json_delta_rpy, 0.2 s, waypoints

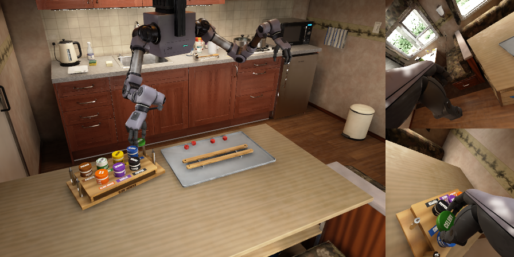R 512 -548 994, -1 0 -100, 43 -90 0, 46, tips 14 16 124, 23 77 125, 5 77 125, -12 42 56, -28 40 51. L 539 459 1214, 0 0 -100, -100 -1 0, 66, tips 15 -6 125, 24 -88 125, 5 -87 126, -11 -40 66, -27 -38 59. Base. Camera 1541 -1065 1673, -68 56 -48, 63 78 1

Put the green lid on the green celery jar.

{"right": {"position": {"x": -15.1, "y": -57.1, "z": 6.0}, "rotation": {"roll": -0.2, "pitch": -0.5, "yaw": 7.5}, "grip": 0.32, "thumb": {"thumb_x": 3.2, "thumb_y": 30.0, "thumb_z": -7.1}, "index": {"index_x": -1.0, "index_y": -16.5, "index_z": -2.8}, "middle": {"middle_x": 0.0, "middle_y": -14.4, "middle_z": -3.8}, "ring": {"ring_x": 0.1, "ring_y": 0.0, "ring_z": -0.1}, "little": {"little_x": 0.2, "little_y": 0.1, "little_z": -0.1}}, "left": {"position": {"x": 0.0, "y": 0.2, "z": 0.1}, "rotation": {"roll": 0.1, "pitch": 0.0, "yaw": 0.0}, "thumb": {"thumb_x": 0.0, "thumb_y": 0.1, "thumb_z": -0.2}, "index": {"index_x": 0.3, "index_y": -0.6, "index_z": 0.0}, "middle": {"middle_x": 0.0, "middle_y": -0.1, "middle_z": -0.8}, "ring": {"ring_x": -0.4, "ring_y": 0.0, "ring_z": -0.8}, "little": {"little_x": -0.1, "little_y": -0.1, "little_z": 0.1}}, "base": {"forward": 0.1, "left": 0.1, "turn_left": 0.0}}
